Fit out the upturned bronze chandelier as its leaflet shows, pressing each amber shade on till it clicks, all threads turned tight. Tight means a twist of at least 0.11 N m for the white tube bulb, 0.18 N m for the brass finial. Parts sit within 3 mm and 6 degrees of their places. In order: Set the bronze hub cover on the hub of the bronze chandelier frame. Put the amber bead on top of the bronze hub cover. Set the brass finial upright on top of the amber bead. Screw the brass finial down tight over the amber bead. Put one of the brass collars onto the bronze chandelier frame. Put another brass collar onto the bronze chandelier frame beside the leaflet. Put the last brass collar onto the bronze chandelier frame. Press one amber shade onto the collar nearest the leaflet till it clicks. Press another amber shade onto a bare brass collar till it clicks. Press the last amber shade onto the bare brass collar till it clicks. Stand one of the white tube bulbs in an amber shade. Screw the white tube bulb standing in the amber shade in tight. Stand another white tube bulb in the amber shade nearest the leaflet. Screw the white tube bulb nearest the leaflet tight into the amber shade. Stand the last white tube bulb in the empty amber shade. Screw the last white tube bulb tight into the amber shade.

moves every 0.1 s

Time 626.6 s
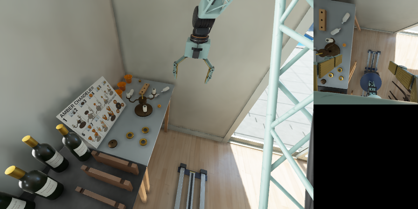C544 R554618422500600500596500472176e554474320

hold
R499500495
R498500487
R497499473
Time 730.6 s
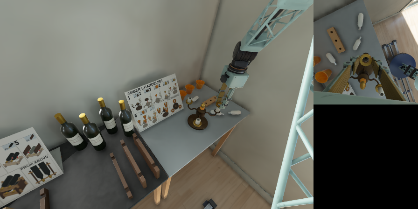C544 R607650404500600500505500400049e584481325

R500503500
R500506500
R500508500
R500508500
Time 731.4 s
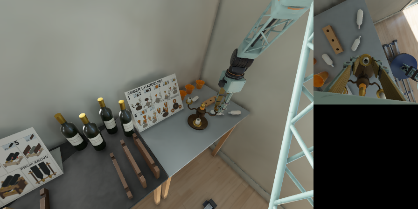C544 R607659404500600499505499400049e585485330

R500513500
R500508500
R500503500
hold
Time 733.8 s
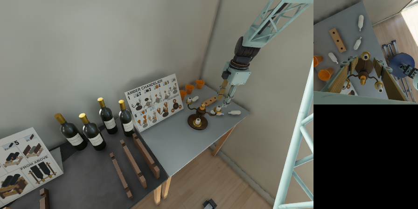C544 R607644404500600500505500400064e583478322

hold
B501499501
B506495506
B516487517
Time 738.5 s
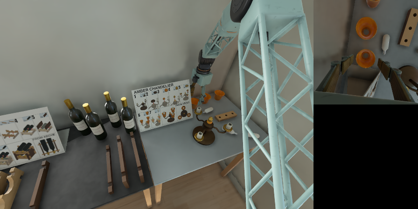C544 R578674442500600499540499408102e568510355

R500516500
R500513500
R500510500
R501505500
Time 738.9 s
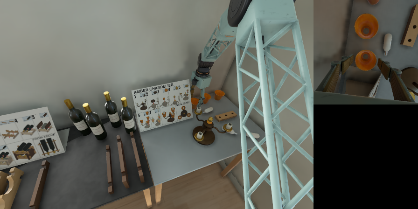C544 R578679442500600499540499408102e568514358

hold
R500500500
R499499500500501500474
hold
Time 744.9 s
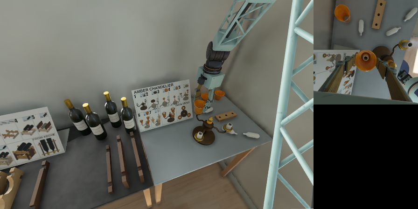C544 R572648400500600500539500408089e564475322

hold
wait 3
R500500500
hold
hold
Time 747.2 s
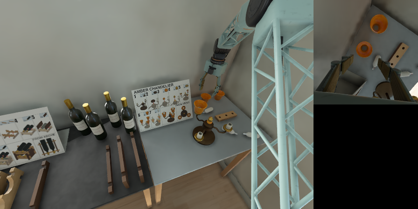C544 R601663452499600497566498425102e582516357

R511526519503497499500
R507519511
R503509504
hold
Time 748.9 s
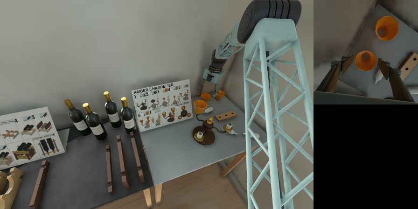C544 R605679458500600500568500427102e584528364

hold
hold
hold
hold
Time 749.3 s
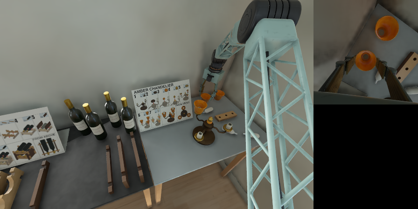C544 R605679458500600500568500427082e584528364

hold
hold
R500492500500500500490
R500482498
R501470488
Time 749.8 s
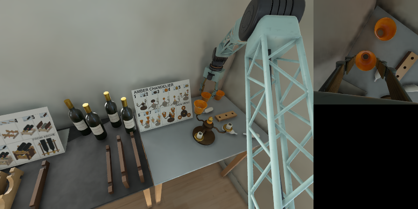C544 R605674457500600500568500427082e584525362

R502465477
R502464465
R502466458
R503470454
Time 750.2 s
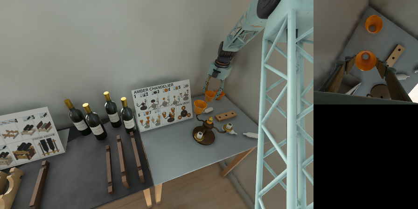C544 R606660442501600502568501427082e584507350

R503471452
R502474451
R502475451
R503477450
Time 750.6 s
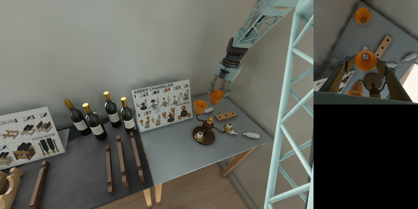C544 R607649422501600502568501427082e583490335

R503478449
R503479448
R503481448
R503483448
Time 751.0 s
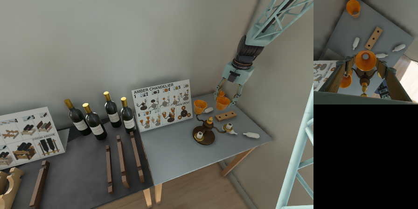C544 R608641400500600502568501427082e583476319

R503485447
R503487446
R503489447
R502494450
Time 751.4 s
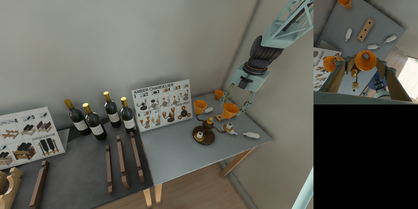C544 R609636378500600502568501427082e582465303

R503498456
R502504470
R501507484
R501507494
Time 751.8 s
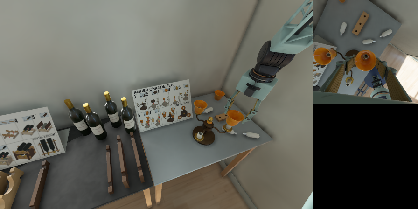C544 R610637366500600500568500427082e582462295

hold
hold
hold
hold
R500503500
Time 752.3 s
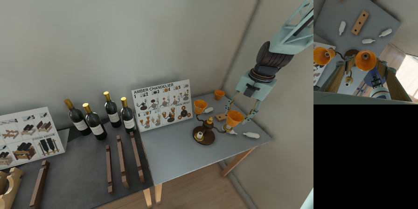C544 R610638366500600499568500427082e583462297

R500506500
R500508500
R500508500
R500512500
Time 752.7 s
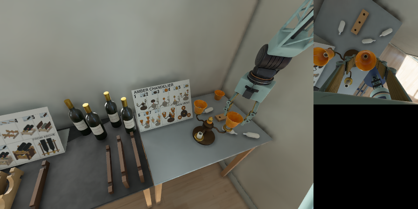C544 R610641366500600499568500427082e584463299

R500517501
R500516501
R500512500
R499508499
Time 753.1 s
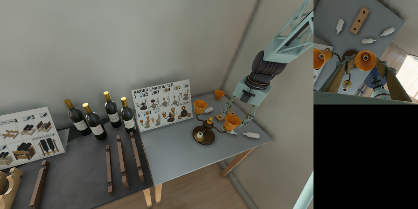C544 R610647367500600499568499427082e585466303

R499508500
R499510500
R499512500
hold
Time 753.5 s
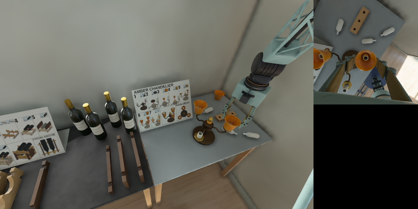C544 R610648367501600500568499427082e585467304

hold
R499508500
R499505500
R500501500
R500498500
R500497500
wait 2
R500497500500499501516
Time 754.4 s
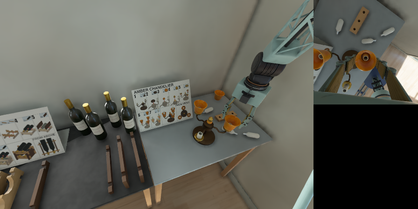C544 R610647366501600500568499427082e585466303

hold
hold
hold
hold
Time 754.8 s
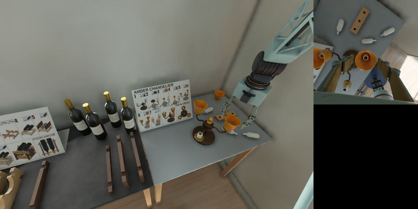C544 R610647366500600500569500427098e585466303

hold
hold
hold
R500492500
R500485502500500500504
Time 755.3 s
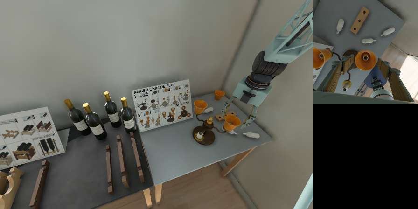C544 R610646366500600500569500427098e585466302

R502481510
R506485522
R510493536
R513501548
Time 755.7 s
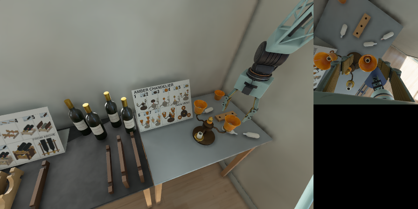C544 R612639375500600500569500427102e585466303

R514509554
R515512554
R515514553
R514515553
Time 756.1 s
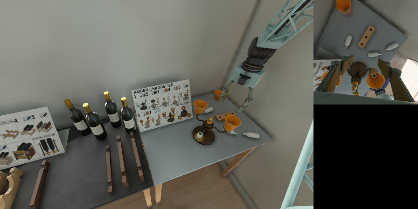C544 R619643397499600498569499427102e589477319

R514516553
R514516553
R514517553
R514517553
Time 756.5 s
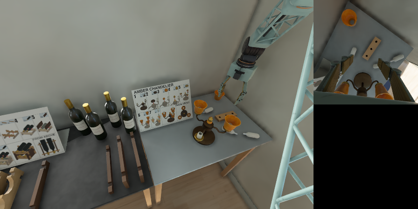C544 R624649419499600497569499427102e594492334

R514518553
R514518552
R514519552
R514520552
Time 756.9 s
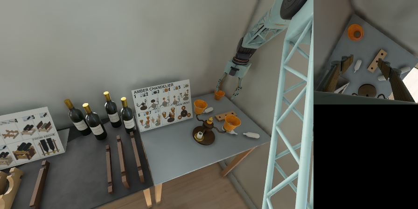C544 R630656440499600497569499427102e598510348

R514521552
R514522551
R513522547
R511522541
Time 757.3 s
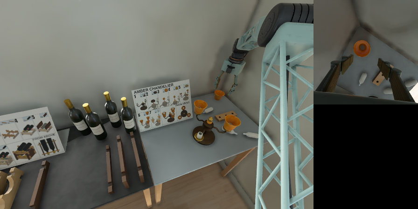C544 R636664461499600497569499427102e602533361

R507519528
R504515516
R502508507
hold
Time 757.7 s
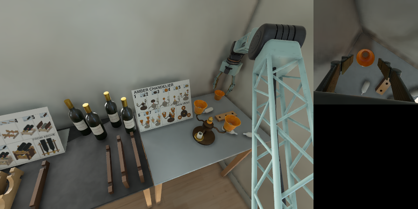C544 R638671469499600498569499427102e603544366

hold
hold
R500506501
R500512501
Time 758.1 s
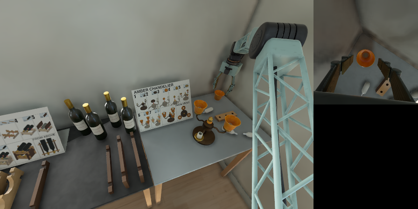C544 R638671469500600500569500427102e603543366

R500517501
R500517500
R500513500
R500509500
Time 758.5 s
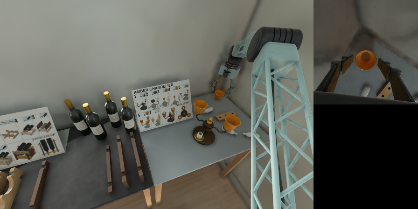C544 R638678469500600499569500427102e603547367

R500504500
R500502500
hold
R500500500500500500473
hold
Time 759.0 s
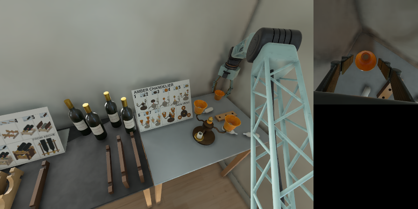C544 R638679469500600500569500427102e603547367

hold
hold
hold
hold
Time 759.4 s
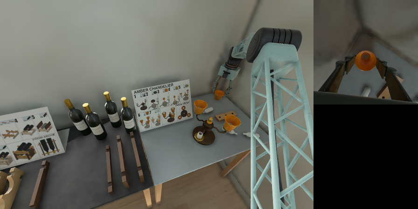C544 R638679469500600500569500427082e603547367

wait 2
R500492500500500500490
R499482498
R494469490
R487463481
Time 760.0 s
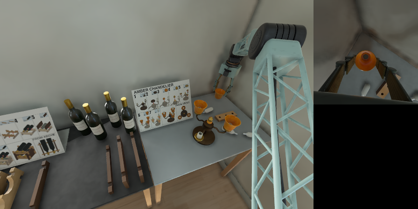C544 R637673468500600500569500427082e602541365

R481461472
R478463466
R476466463
R475468461
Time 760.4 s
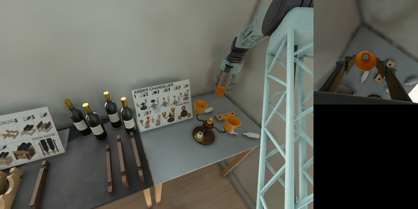C544 R628657455501600502569501427082e596517354

R475471460
R475472460
R474473460
R473473459
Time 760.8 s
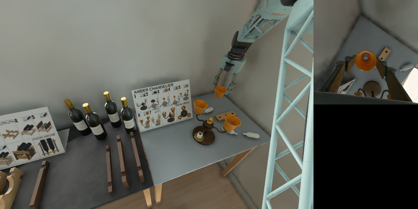C544 R618646438501600502569501427082e589497341

R473475459
R473476458
R473479457
R473480457
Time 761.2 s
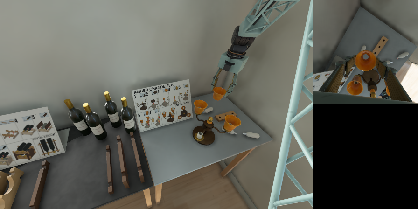C544 R606636420501600502569501427082e581481326

R472481457
R471483456
R471485455
R471487455
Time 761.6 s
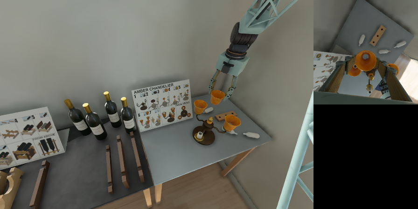C544 R594629401501600502569501427082e574469311

R471489455
R471491455
R471494454
R470496454
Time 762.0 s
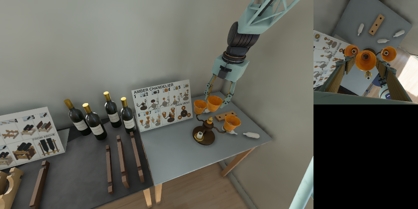C544 R582625382501600502569501427082e567459296

R470498454
R470501454
R471507455
R472513457
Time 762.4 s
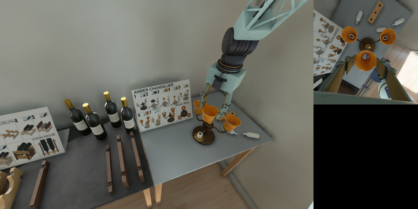C544 R569626362501600501569500427082e560453283

R477521465
R483527473
R490525486
R496517494
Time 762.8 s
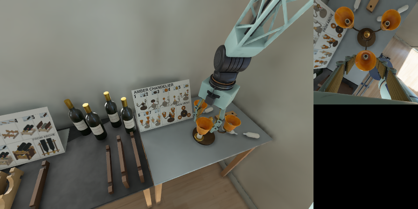C544 R562635351501600501569500427082e558453284

R500508499
hold
R500500500
hold
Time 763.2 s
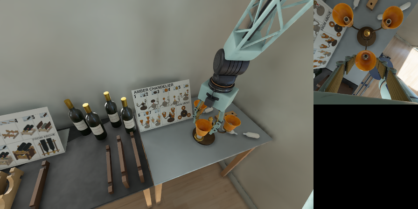C544 R562638350500600500569500427082e558454286

hold
R500503500
R500506500
R500508500
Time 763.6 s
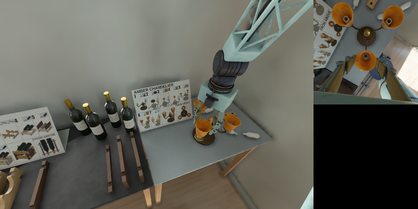C544 R562639350500600500569500427082e558455287

R500508500
R500512500
R500516500
R500516501
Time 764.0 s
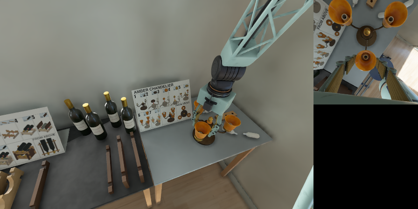C544 R562644350500600499569500427082e558457292

R500512500
R500509500
R500508500
R500510501
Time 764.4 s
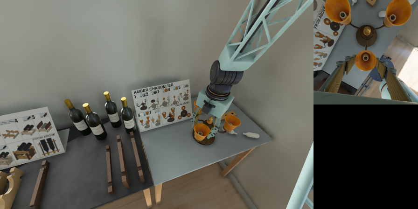C544 R562647351500600500569500427082e558459296

R500512501
R500513501
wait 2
R500509501
R500505501
R500501500
R500498500
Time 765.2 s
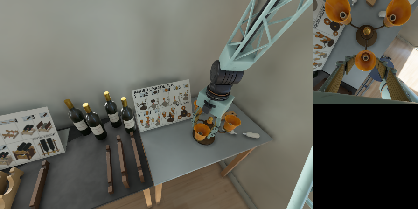C544 R562647350500600500569500427082e558459295

hold
hold
R500498500500500500515
hold
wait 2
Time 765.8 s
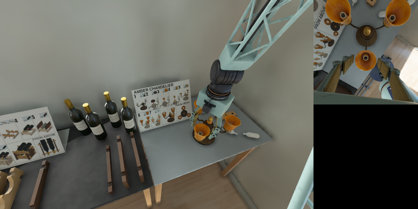C544 R562647350500600500569500427098e558458295

hold
hold
R500493500
R500486500
R501479500500498500500
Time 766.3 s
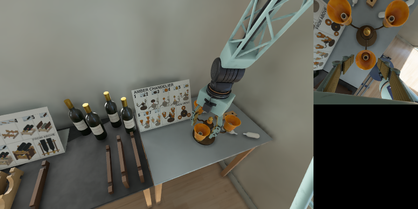C544 R562644350500600500569500427098e558457292

R503476502499494501460
R507467506497487503460
R513459509496481505460
R521464515495476505460
